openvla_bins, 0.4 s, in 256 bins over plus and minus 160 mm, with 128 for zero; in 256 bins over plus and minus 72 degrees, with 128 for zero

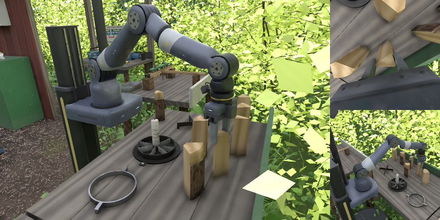R 175 84 712, 5 93 37, 73 -28 62, 51. Base. Camera 497, -4 -93 -37

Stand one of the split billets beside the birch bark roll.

125 91 115 128 125 127 93 128 128 128
